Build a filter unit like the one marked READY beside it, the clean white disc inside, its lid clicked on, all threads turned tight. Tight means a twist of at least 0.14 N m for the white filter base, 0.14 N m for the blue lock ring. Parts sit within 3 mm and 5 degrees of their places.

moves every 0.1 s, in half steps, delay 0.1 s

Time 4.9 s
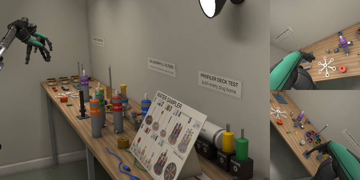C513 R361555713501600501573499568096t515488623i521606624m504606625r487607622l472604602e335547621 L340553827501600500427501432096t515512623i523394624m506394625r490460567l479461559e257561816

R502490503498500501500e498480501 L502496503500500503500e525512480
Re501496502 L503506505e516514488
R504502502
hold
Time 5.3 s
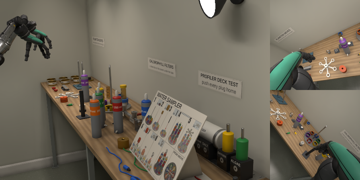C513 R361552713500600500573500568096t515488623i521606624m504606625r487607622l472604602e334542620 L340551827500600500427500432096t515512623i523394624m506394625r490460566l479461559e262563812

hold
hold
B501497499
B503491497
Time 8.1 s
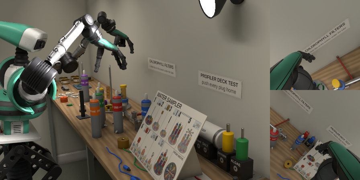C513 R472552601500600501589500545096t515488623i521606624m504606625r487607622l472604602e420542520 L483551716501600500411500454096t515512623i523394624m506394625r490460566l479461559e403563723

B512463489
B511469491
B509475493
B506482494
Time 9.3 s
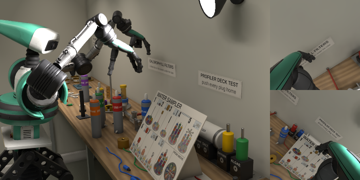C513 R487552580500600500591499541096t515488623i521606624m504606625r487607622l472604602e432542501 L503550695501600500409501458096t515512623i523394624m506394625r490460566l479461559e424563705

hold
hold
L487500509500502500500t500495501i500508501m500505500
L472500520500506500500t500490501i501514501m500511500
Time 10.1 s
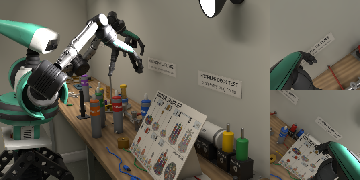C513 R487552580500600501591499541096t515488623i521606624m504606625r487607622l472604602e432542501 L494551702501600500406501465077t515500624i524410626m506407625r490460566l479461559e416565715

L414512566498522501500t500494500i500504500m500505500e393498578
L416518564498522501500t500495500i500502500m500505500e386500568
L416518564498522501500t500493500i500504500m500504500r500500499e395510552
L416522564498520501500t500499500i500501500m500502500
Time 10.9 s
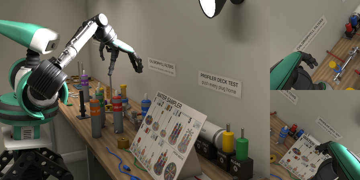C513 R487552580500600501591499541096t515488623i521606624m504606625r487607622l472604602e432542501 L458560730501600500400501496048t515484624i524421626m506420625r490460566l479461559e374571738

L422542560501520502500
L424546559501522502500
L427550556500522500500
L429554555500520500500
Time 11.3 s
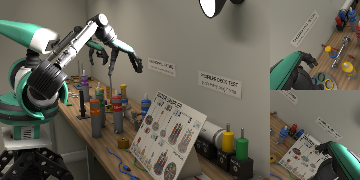C513 R487552580500600501591499541096t515488623i521606624m504606625r487607622l472604602e432542501 L441569742500600500401500512053t515487624i524420626m506419625r490460566l479461559e351572738

L432560553500520500500
L435566551500522500500
L442574546500522500500
L447580543500520500500
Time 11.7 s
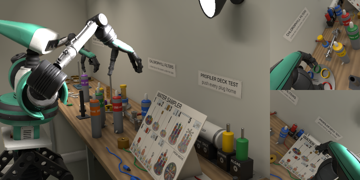C513 R487552580500600501591499541096t515488623i521606624m504606625r487607622l472604602e432542501 L426582753501600500404501527053t515487624i524420626m506419625r490460566l479461559e331560731

L453586538501520502500
L457592533501522502500
L465596527500522500500
L473598521500520500500
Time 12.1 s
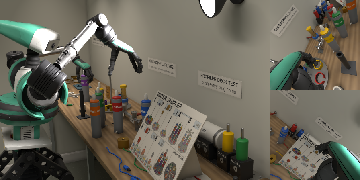C513 R487552580500600501591499541096t515488623i521606624m504606625r487607622l472604602e432542501 L416601761500600500409500542053t515487624i524420626m506419625r490460566l479461559e326557728

L482598515501520502500
L487592509501520502500
L493568505502514499500
L498544501500508500500
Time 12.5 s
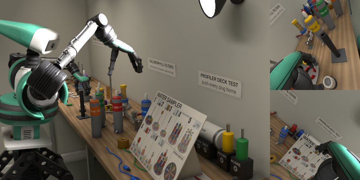C513 R487552580500600500591499541096t515488623i521606624m504606625r487607622l472604602e432542501 L411621765500600500416500555053t515487624i524420626m506419625r490460566l479461559e329560730

L500520500500504500500
hold
hold
hold
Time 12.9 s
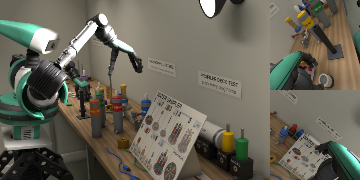C513 R487552580500600500591499541096t515488623i521606624m504606625r487607622l472604602e432542501 L411628765500600500419500558053t515487624i524420626m506419625r490460566l479461559e330562731

hold
hold
L500498500
hold
L500498500
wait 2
L497508502
L495518503501500502500
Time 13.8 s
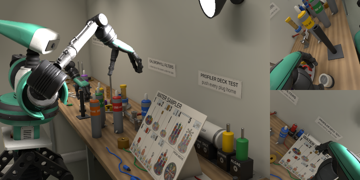C513 R487552580500600500591499541096t515488623i521606624m504606625r487607622l472604602e432542501 L411627765500600500419500558053t515487624i524420626m506419625r490460566l479461559e330562731

L493530505
L493538507
L493544505
L498544501
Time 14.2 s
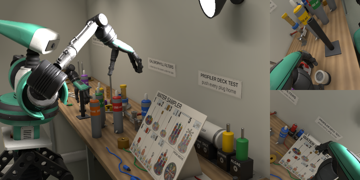C513 R487552580500600500591499541096t515488623i521606624m504606625r487607622l472604602e432542501 L410634767500600500418500558053t515487624i524420626m506419625r490460566l479461559e331563731

L500534500
L500520500
hold
hold
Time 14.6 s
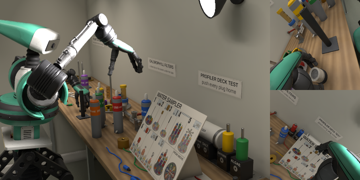C513 R487552580500600500591499541096t515488623i521606624m504606625r487607622l472604602e432542501 L409641767500600500419500558053t515487624i524420626m506419625r490460566l479461559e332565732

hold
L500502500t500495500i500505500m500505500
hold
Lt500495500i500505500m500505500
Lt500496500i500506500m500505500
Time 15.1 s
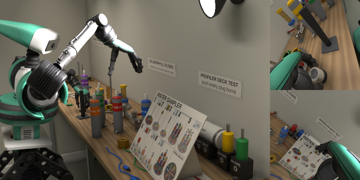C513 R487552580500600500591499541096t515488623i521606624m504606625r487607622l472604602e432542501 L409641767500600500419500558045t515483624i524424626m506423625r490460566l479461559e333565732

Lt500496500i500506500m501505500
Lt500496500i500506500m501505500
Lt500496500i500506500m500505500
L500500500t500496500i500506500m500505500
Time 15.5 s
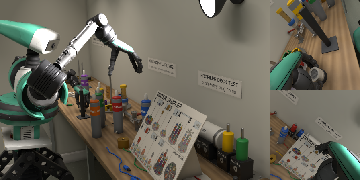C513 R487552580500600500591499541096t515488623i521606624m504606625r487607622l472604602e432542501 L409641767500600500419500558035t515479624i524430626m507429625r490460566l479461559e333565732

Lt500499500i500502500m500501500
Lt500490498i499504498m500503498r500500499l500499499
Lt501482495i499508497m499507497r500500497l500500498
L500498500t502477494i498510497m499509497l501500497
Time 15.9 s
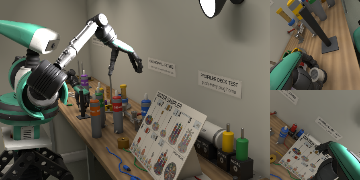C513 R487552580500600500591499541096t515488623i521606624m504606625r487607622l472604602e432542501 L409641767500600500419500558032t515478624i524432625m506430625r490460565l479461559e333565732

L500484500i498511497m500510497r500500497l501500497
L499462498i498512497m500511497r500500497
L499434498r500500497l500500498
L500412500500498500500r500500497l500500498
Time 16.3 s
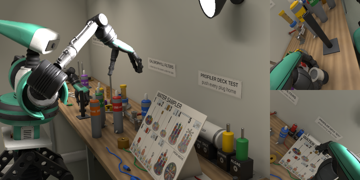C513 R487552580500600500591499541096t515488623i521606624m504606625r487607622l472604602e432542501 L409636767500600500419500558031t515477624i524433625m506431625r490460562l479461555e332564732

L502398499500496500500
L502392499500496500500i499511497r500499497l500499498
L500390500
L499392498500496500500
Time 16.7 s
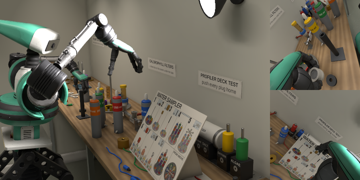C513 R487552580500600500591499541096t515488623i521606624m504606625r487607622l472604602e432542501 L410614767500600501417499556031t515477624i524433625m506431625r490460558l479460553e328560730

L500392500r500499498l500499499
L500392500498498501500
L502392499498498501500
L502394499500496500500r499498499l500499499
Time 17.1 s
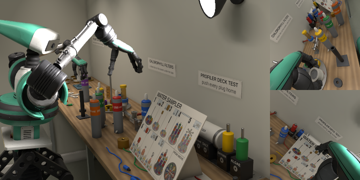C513 R487552580500600500591499541096t515488623i521606624m504606625r487607622l472604602e432542501 L409591767500600501416499554031t515477624i524433625m506431625r490459556l478459552e329559730

L500394497500496500500
L502396496
L505416494498498501500e573536527
L509438491498498501500e563514519
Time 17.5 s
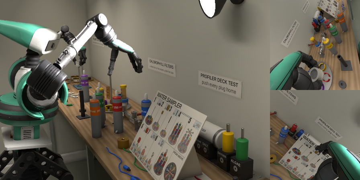C513 R487552580500600500591499541096t515488623i521606624m504606625r487607622l472604602e432542501 L410568766500600500415500552031t515477624i524433625m506431625r490457556l478458551e339566735

L510446490500498500500e545496512
L517448483500498500500e537484508
Re497496500 L533442467500498500500e535472505
Re497500500 L552444449500498500500e537472503
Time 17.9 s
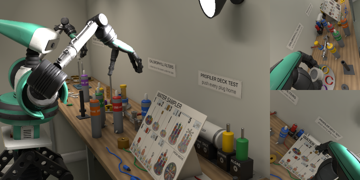C513 R487551580500600500591499541096t515488623i521606624m504606625r487607622l472604602e432542501 L413556763500600500414500551031t515477624i524433625m506431625r490457556l478458551e350566738

L565460437500496500500e538484502
L574476428500496500500e537492503
L576490427500496500500
L575496425
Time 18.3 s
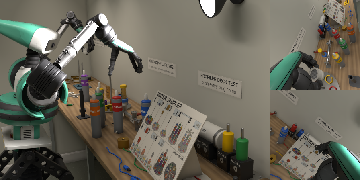C513 R487552580500600500591499541096t515488623i521606624m504606625r487607622l472604602e432542501 L427549749499600500413499549031t515477624i524433625m506431625r490457556l478458551e358562738

L576500424500498500500
L578500423500496500500
L579500425
L578500423499496498500e551490493
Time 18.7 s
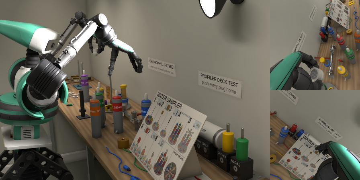C513 R487552580500600500591499541096t515488623i521606624m504606625r487607622l472604602e432542501 L444549733499600501411499546031t515477624i524433625m506431625r490457556l478458551e368562738

L576500424
L576498424499498498500
L576498424500496497500
L576500424
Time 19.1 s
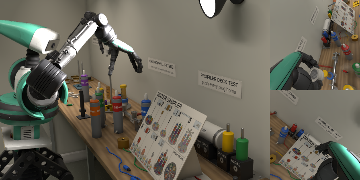C513 R487552580500600500591499541096t515488623i521606624m504606625r487607622l472604602e432542501 L461549717499600500411499545031t515477624i524433625m506431625r490457556l478458551e380560736

L576502424500496500500
L577502426
L577506426500496500500e559482466
L573514426
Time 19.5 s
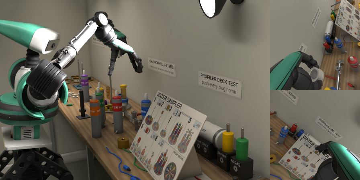C513 R487552580500600500591499541096t515488623i521606624m504606625r487607622l472604602e432542501 L477549701499600500409499542031t515477624i524433625m506431625r490457556l478458551e395557730

L566534434500496497500
L557554445
L541576461499496498500
L526592474
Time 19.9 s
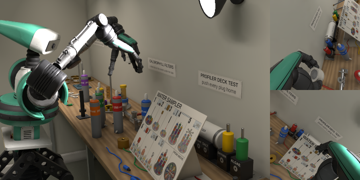C513 R487552580500600500591499541096t515488623i521606624m504606625r487607622l472604602e432542501 L491558687499600501408499540031t515477624i524433625m506431625r490457556l478458551e405557724

L512602489500496500500
L503606498500496500500e477548519
L500608500500496500500e472546520
L499606498
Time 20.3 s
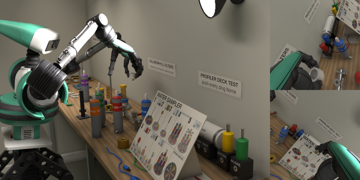C513 R487551580500600500591499541096t515488623i521606624m504606625r487607622l472604602e432542501 L494580685499600500407499538031t515477624i524433625m506431625r490457556l478458551e404567726

L498604501500498500500
L500588503
L500566500500498500500
L499540498
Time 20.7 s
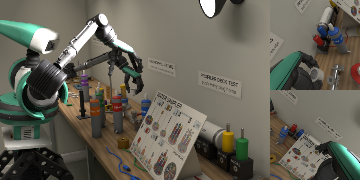C513 R487552580500600500591499541096t515488623i521606624m504606625r487607622l472604602e432542501 L494601685499600500407499536031t515477624i524433625m506431625r490457556l478458551e399577729

L498516501
L500504500
hold
hold
L498508501502498499500
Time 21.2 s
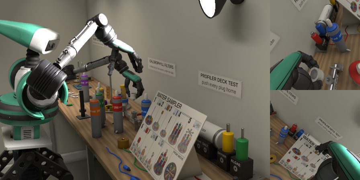C513 R487552580500600500591499541096t515488623i521606624m504606625r487607622l472604602e432542501 L494604685499600500407499536031t515477624i524433625m506431625r490457556l478458551e398579729

L497522500
L499538498502500499500
L500548497502502496500
L499546498e490512503
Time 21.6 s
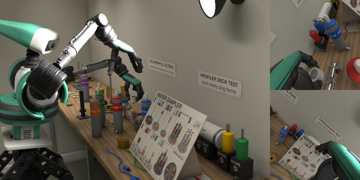C513 R487552580500600500591499541096t515488623i521606624m504606625r487607622l472604602e432542501 L494610685500600501406500535031t515477624i524433625m506431625r490457556l478458551e397581729

L499540498502500499500
L500532500
L500528500
L498520501
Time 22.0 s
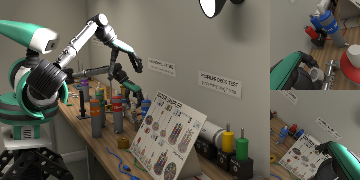C513 R487552580500600500591499541096t515488623i521606624m504606625r487607622l472604602e432542501 L494619685501600502407501536031t515477624i524433625m506431625r490457556l478458551e395584729

L498516501
L500512500
L502508499
hold
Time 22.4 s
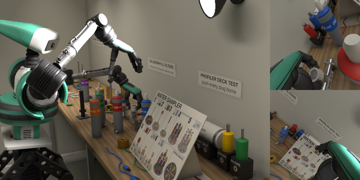C513 R487551580501600500591499541096t515488623i521606624m504606625r487607622l472604602e432542501 L493621685502600502407501535030t515478624i524434625m506431625r490457556l478458551e395585729

L502508499500504500500
L500508500500516500500t503478494i498510497m500510496
L499508498498530501500
L499502498500546503500
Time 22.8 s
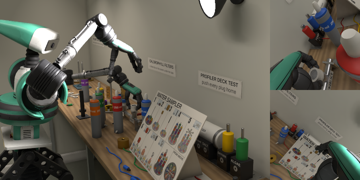C513 R487552580500600500591499541096t515488623i521606624m504606625r487607622l472604602e432542501 L493621685503600502410501543030t515478624i524434625m506432625r490457556l478458551e395586729

L500496497501558502500
L500492497500556500500
L500490497499544498500
L500490497499524498500
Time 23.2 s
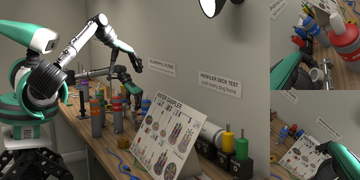C513 R487552580500600500591500541096t515488623i521606624m504606625r487607622l472604602e432542501 L493621685502600502431500573031t516478624i524434625m506432625r490457556l478458551e398586728

hold
hold
L500492497501500502500t500483496i499507498m500507497
L500492497503496505500t500494499i500503499m500502499
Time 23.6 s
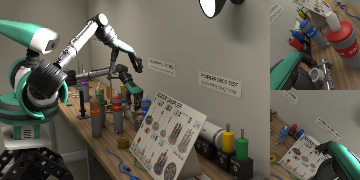C513 R487552580500600500591499541096t515488623i521606624m504606625r487607622l472604602e432542501 L493621685502600502436500577031t517478624i524434625m506432625r490457556l478458551e399587727

L500492497505474507500t500501500i500499500m500499500
L500492497503450508500t500501500i500499500m500499500e493482510
L500494500503422508500t500501500i500498500m500498500
L500500503503402508500t501501500i500497500m500498500
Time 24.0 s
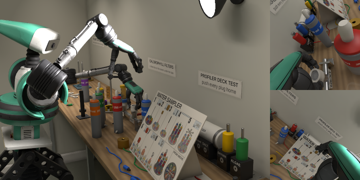C513 R487552580500600500591499541096t515488623i521606624m504606625r487607622l472604602e432542501 L493620685496600504419495559035t516481625i524432625m506430625r490457556l478458551e399584727

L500500503502392506500t500505500i500492500m500494500r500501501l500501501
L500500503500390503500t499504500m500493500r500501502
L500500503500392500500t499502500i500494500m500494500r500502506l501502505
L500500500500392500500t499500500m500498500r500501504l501501503
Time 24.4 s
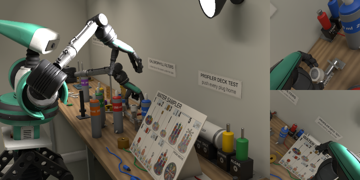C513 R487552580500600500591499541096t515488623i521606624m504606625r487607622l472604602e432542501 L493620685491600499402491485046t516484625i524425625m506423625r490458557l478459552e400582727

L500500500500390500500r501503504l501501506e553496460
L499500498500390500500m500501500r500502503
L499500498501392502500r500501503l501501504e561496444
L498502497501392502500r500500502l500500502e563472443
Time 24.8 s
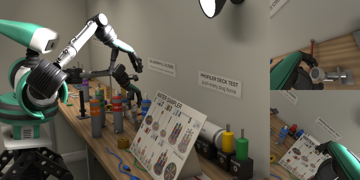C513 R487552580500600500591499541096t515488623i521606624m504606625r487607622l472604602e432542501 L493620685496600492442491419047t515484625i524423625m506422625r490461563l479461558e410582720

L496500498501390502500r500500502e558446444
L497498500501390502500r500499501e552438441
L497498500500392503500r500499501e547436438
L499498498498394501500r500499501e539440438
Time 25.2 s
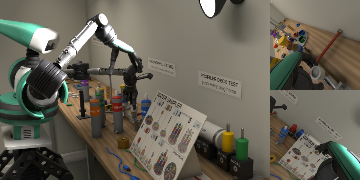C513 R487552580500600500591499541096t515488623i521606624m504606625r487607622l472604602e432542501 L493620685502600492518491402047t515484625i524423625m506422625r490460565l478461560e422573709

L500496500500410500500e531456446
L500496500500430500500e520474459
L500498500500460500500
hold
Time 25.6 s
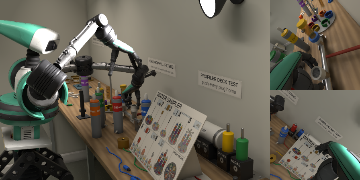C513 R487552580500600500591500541096t515488623i521606624m504606625r487607622l472604602e432542501 L493620685506600494571491430047t515484625i524423625m506422625r490460566l478461560e429564697

hold
hold
hold
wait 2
L499502498
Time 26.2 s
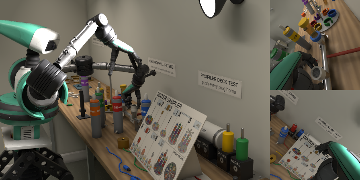C513 R487552580500600500591499541096t515488623i521606624m504606625r487607622l472604602e432542501 L493620685507600494572491431047t515484625i524423625m506422625r490460566l478461560e429564696

hold
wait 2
Lt500495500i500505500m500505500
hold
Lt500495500m500505500
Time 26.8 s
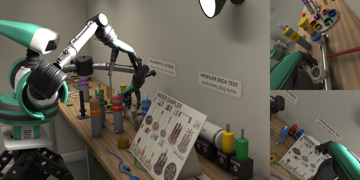C513 R487552580500600500591499541096t515488623i521606624m504606625r487607622l472604602e432542501 L493620685506600494572491431045t515483625i524424625m506423625r490460566l478461560e429564696

Lt499495500i499499500m500505500
Lt499496500m500505500
Lt500496500m500505500
Lt500495500m500500499
